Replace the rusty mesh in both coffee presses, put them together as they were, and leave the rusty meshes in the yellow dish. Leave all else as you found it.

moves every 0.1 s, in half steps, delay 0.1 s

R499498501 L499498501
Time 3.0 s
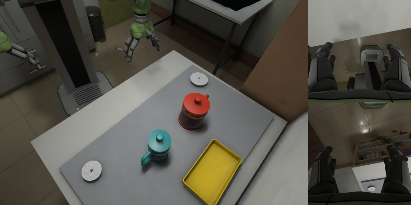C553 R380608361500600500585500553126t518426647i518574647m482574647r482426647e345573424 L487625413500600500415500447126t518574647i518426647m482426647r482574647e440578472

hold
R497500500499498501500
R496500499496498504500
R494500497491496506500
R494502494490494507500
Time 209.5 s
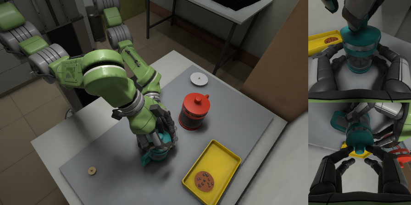C553 R507611303552584488522500597027t518479647i518521647m482521647r482479647e421592355 L504633305514524404401500486074t518545646i518455647m482455646r482545647e459621433

Rt500499500i500501500m500502500r500498500 Lt500501500i500498500m500498500r500501500
R494490503t500493500i500507500m500507500r500493500 L497496514t500502500r500502500
R493478504t500488500i500512500m500513500r500487500 L494494528
R489460505t500484500i500516500m500517500r500484500 L491490548
R483446505t500483500i500518500m500518500r500482500 L489484563
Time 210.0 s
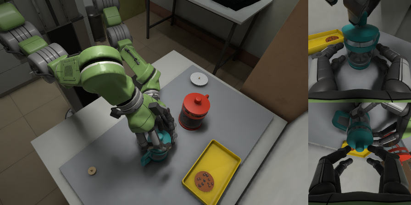C553 R506608303552584488522500597044t518470647i518529647m482529647r482471647e420591355 L503632309514524404401500486077t518547646i518454647m482454646r482547647e458622436

R483450505t500482500i500519500m500519500r500481500e503482492 L490486559e488504528
R489464505t500482500i500519500m500519500r500481500 L495490544
R494482503t500484500i500517500m500517500r500483500 L495494524
R497492500
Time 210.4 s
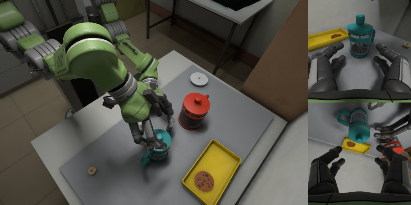C553 R503599304552584488522500597088t518447647i518552647m482552647r482448647e421588354 L502630320514524404401500486077t518547646i518453647m482454646r482547647e454623445

hold
hold
hold
R489498503503520506500 L500492511507506502500t500498500i500502500m500502500r500498500
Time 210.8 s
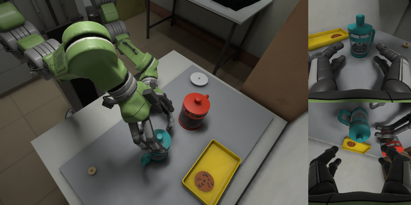C553 R503599304552584488522500597103t518440647i518560647m482560647r482440647e421587354 L502630320514524404401500486077t518547646i518453647m482454646r482547647e454623446

R479500501505546514500 L501486518516512502500t500492500i500507500m500508500r500493500
R466500502511572523500 L502474526524522502500t500488500i500512500m500513500r500488500e524484482
R456500503518594527500 L502466534534532501500t500488500i500512500m500512500r500488500e542476465
R453498503524602524500 L502458542542538498500t500488500i500512500m500512500r500488500
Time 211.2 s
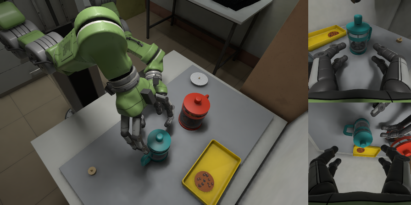C553 R497599303534591476560499580104t518440647i518560647m482560647r482440647e422584357 L501626324501537407400500499060t518538646i518461647m482463646r482539647e456621445

R453500503529604522500 L502456545548540495500t500493500i500507500m500506500
R455502508535604516500e516420482 L501454547550544491500t500491498i500514497m500514497r500486497e537462464
R459502515542602509500 L499450548551548487500t500499500i500502500m500501500r500498500
R463506519548600501500 L499446551558552480500t500497499i500505499m500504499r500495499
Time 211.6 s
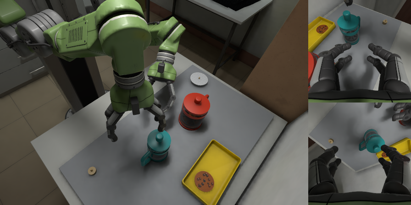C553 R487600305503599486599499514104t518440647i518560647m482560647r482440647e426567357 L501619335479566428404501529036t518526646i518474645m482475645r482526646e467612435

R470510523548596492500 L498440555557554473500t500485496i500520494m500520494r500479494
R477516528548588484500 L498444552553558466500t500500501i500500501m500500501r500500501
R481518532546582475500 L499448548549562461500t500503502
R485522537542576468500e441596502 L508454540540572458500
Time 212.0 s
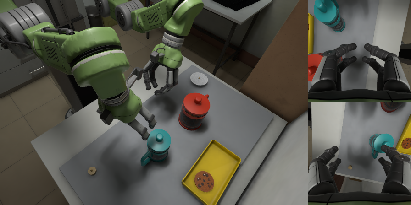C553 R482603311513598518584499446104t518440647i518560647m482560647r482440647e420561351 L502608347476593471425501566023t518521645i518482645m482482644r482518645e475588422

R489526541539570463500 L518460530532582455500r500505501
R494528542535564458500 L526468522523588455500t500501500
R496526542528558457500 L535474511515594455500
R499526542519552456500 L541480502505598456500
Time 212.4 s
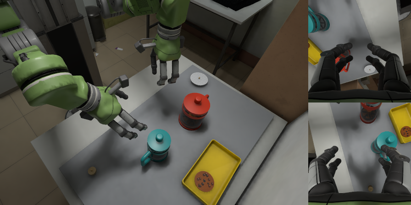C553 R481608319551582526545500411104t518440647i518560647m482560647r482440647e405581357 L507600353501600499478501598035t518526647i518475647m482475646r482526647e471567417

R506526541513548459500e458550546 L545484495496598462500e496558496
R513526540509546461500e467526540 L547488491492598466500e506564506
R520528541505546459500e465524547 L551488487486598469500e517574509
R532530542501542458500 L550490483479598473500
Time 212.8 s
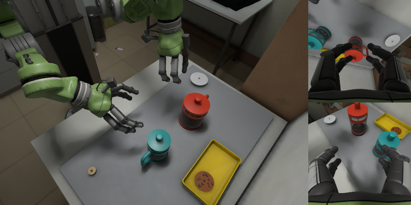C553 R484612327579561510512501401104t518440647i518560647m482560647r482440647e389596375 L518597351524596485551501586036t518526647i518474647m482474646r482526647e470577416

R550536541498534460500 L550494480475598477500
R572534534496522467500 L550496471473588481500
R587534524498512474500 L552510456478566488500
R592532520498506480500 L546520450486542494500
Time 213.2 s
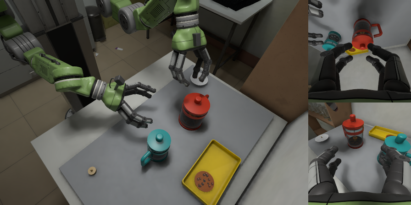C553 R497619334592538490490500401104t518440647i518560647m482560647r482440647e380605388 L529596344517587454594500535036t518526647i518474647m482474646r482526647e479590419

R590530519496504482500 L530518460
R576524518497502483500 L515510475
R553516515499502487500 L500500492499500499500
R531508512499502493500 L494496500
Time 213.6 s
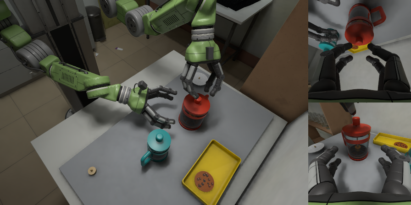C553 R516625336596526487487500401104t518440647i518560647m482560647r482440647e388611384 L536600336512585449597500523036t518526647i518474647m482474646r482526647e486590416

R514502509
hold
hold
hold
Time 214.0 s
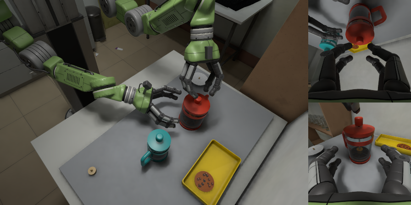C553 R519626338596524486486500401104t518440647i518560647m482560647r482440647e391611384 L535600336512585449597500523036t518526647i518474647m482474646r482526647e485590416

hold
R499498501
hold
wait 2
R508504500t500501500 L499504496t500499500i500502500m500501500r500498500
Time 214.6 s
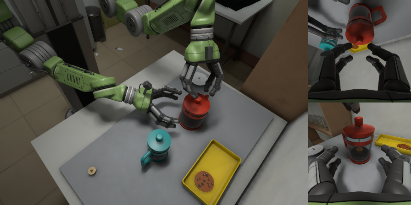C553 R519626338596524486486500401104t518440647i518560647m482560647r482440647e391611383 L535600336512585449597500523036t518526647i518474647m482474646r482526647e485590416

R521508499t500510500i500489501m500489501r500511501 L500512492t500493498i500511497m500510497r500489497
R533512499t500502500i500499500m500499500r500501500 L500520489t500498500i500502500m500502500r500498500
R540512498t500506500i500491501m500491501r500509501 L502524487t500493499i500509498m500509498r500491498
R543508495t500497499i500503499m500503499r500497499 L502520490t500502501i500496501m500497501r500504501
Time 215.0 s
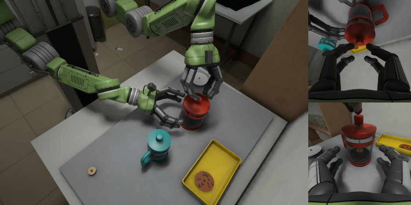C553 R525628337596524487486500401094t518445647i518555648m482555648r482445648e397611381 L536603334512585449597500523026t518522646i518480646m482479645r482520646e485591415

R543502495 L499516496m500497501
R534498498 L497508500
R524498499
R511500500
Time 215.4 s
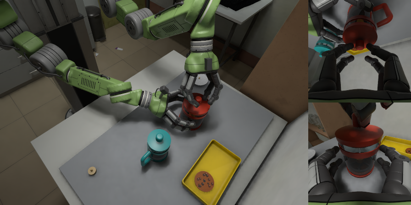C553 R534629336596524487486500401097t518443646i518557647m482557647r482443647e404610378 L536606333512585449597500523030t518523646i518477646m482477646r482523646e485593415

hold
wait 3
Rt500505500i500497500m500497500r500503500 L499498501t500497500i500502500m500502500r500498500
Rt500507500i500492500m500492500r500508500 Lt500495500i500504500m500504500r500496500
Ri500495500m500495500r500510500 Lt500495500m500504500r500496500
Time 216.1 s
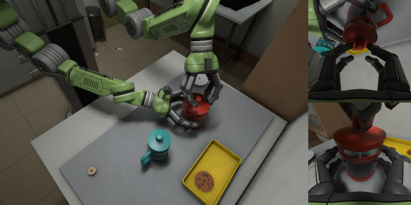C553 R535629336596524487486500401097t518444646i518557647m482557647r482443647e405610378 L536606333512585449597500523030t518523647i518477646m482477646r482523646e485593415

Rt500502500i500495500m500495500r500505500 Lt500495500i500504500m500504500r500496500
Ri500499500m500495500r500504500 Lt500495500i500504500m500504500r500496500
Rt500501500r500501500 Lt500495500i500504500m500504500r500496500
Rt500502500m500501500r500501500 Lt500501500i500499500m500504500r500496500
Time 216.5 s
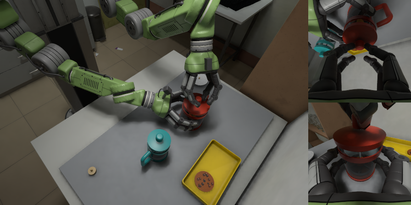C553 R535629336596524486486500401086t518449646i518552647m482551647r482451647e405610378 L536606333512585449597500523020t518517647i518481646m482482646r482518646e485593415

Rt500504500m500501500r500500501 Lm500504500r500496500
Rt500508501i500486500m500485500r500514500 Lm500504500r500496500
Rt500522498i500464495m500463495r500536494 Lm500504500r500496500
Rt500536493i500446485m500445485r500553484 Lm500504500r500496500
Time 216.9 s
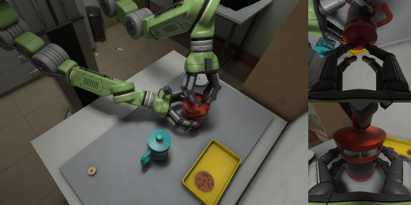C553 R535629336596524487486500401083t518452646i518551647m482551647r482452647e405610378 L536606333512585449597500523022t518518647i518481646m482487646r482514646e485593415

Rt500537491i500445483m500445483r500554482 Lm500505500r500496500
Rt500534493i500449487m500449486r500550485 Lm500505500r500495500
Rt500528496i500457491m500456491r500544490 Lm500505500r500495500
Rt500521498i500466495m500466495r500534494 Lm500504500r500495500
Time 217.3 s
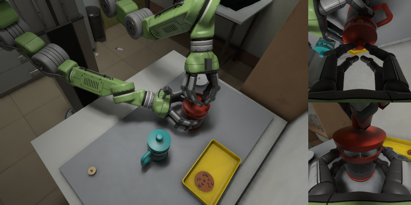C553 R535629336596525487486500401079t518454646i518549646m482548646r482453647e405610378 L536606333512585449597500523022t518518647i518481646m482492647r482509646e485593415

Rt500514499i500475498m500474498r500525497 Lt500492497i500510497m500509496r500491496
Rt500511500i500480499m500480499r500520498 Lt500479491i500529487m500527484r500474484
Rt500509500i500484500m500483500r500517499 Lt500497499i500503499m500505498r500495498
Rt500508500i500485500m500485500r500516499 Lt500485494i500520491m500522488r500478488
Rt500510500i500482499m500482499r500519499 Lt500473486i500536479m500537473r500463474
Rt500515499i500476498m500476498r500524498 Lt500467480i500544470m500544463r500456463
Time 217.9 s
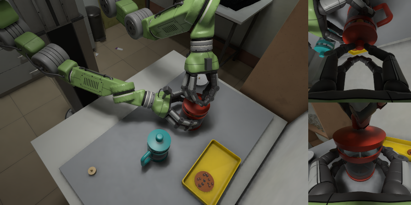C553 R535629336596524486486500401081t518452647i518549647m482549647r482452647e405610378 L536606333512585449597500523015t519514646i518484645m482495646r482504646e485593415

Rt500518499i500472497m500471497r500528497
Rt500518498i500471497m500470496r500530496 Li500544470m500544463
Rm500471497r500529496 Lr500457464
Rt500517498i500473497m500472497r500528496
Rt500515499i500475498m500474498r500526497
Rt500514499i500476498m500476498r500525497 L497488503
Ri500477498m500477498r500524498 L499480501
R499498501t500513499i500478498r500523498 L499468501
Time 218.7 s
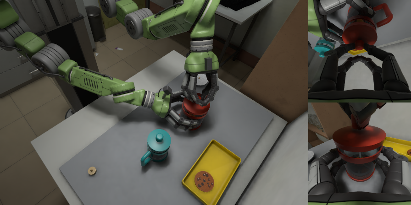C553 R535629336596524486486500401081t518453647i518549647m482549647r482452647e405610378 L536606333512585449597500523015t519514645i518483645m482496646r482504646e485592415

Rm500478498 L497462503
Rr500522498 L496452504
Ri500479498 L497446503
L497446503
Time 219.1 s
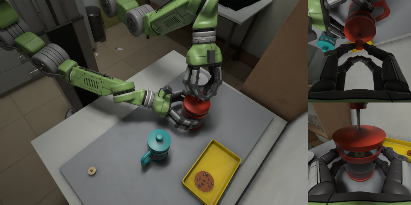C553 R535628336596524486486500401081t518452646i518549647m482549647r482452647e405610378 L536598333512585448597500523015t519514645i518483645m482496646r482504646e486589414

L497450503
L497450503
L496450501
Rt500513500i500480499m500479499 L497450503
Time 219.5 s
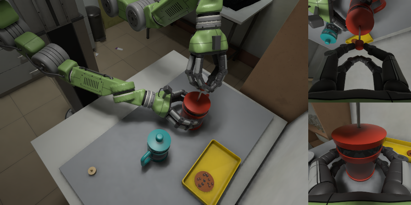C553 R535628336596524486486500401081t518452646i518549647m482549647r482452647e405610378 L536587333512585448597500523015t519514645i518483645m482496646r482504646e488580412

L497450503
L496456504
Rt500514499i500478498m500477498r500524498 L497468503
Rt500516499i500475498m500475498r500526497 L497484503
